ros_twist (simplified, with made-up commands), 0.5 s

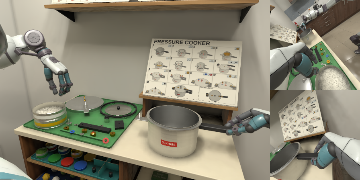R 827 -320 110, -21 80 -57, 97 26 0, 10, tips 22 38 153, 23 81 154, 9 55 78. L 612 393 170, 0 1 -100, -25 97 0, 16, tips 22 -40 153, 30 -76 154, 6 -76 154. Base. Camera 137 -352 455, 79 52 -32, 56 -83 1

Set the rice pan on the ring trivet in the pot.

right_twist: {linear: {x: 0.000, y: 0.000, z: 0.000}, angular: {x: 0.00, y: 0.00, z: 0.00}}
right_gripper: {position: 0.000}
right_thumb: {thumb_x: 0.000, thumb_y: 0.000, thumb_z: 0.000}
right_index: {index_x: 0.000, index_y: 0.000, index_z: 0.000}
right_middle: {middle_x: 0.000, middle_y: 0.000, middle_z: 0.000}
left_twist: {linear: {x: -0.057, y: 0.172, z: -0.048}, angular: {x: -0.01, y: -0.01, z: 0.00}}
left_gripper: {position: 0.016}
left_thumb: {thumb_x: 0.000, thumb_y: 0.000, thumb_z: 0.000}
left_index: {index_x: 0.000, index_y: 0.000, index_z: 0.000}
left_middle: {middle_x: 0.000, middle_y: 0.000, middle_z: 0.000}
cmd_vel: {linear: {x: 0.000, y: 0.000}, angular: {z: 0.000}}
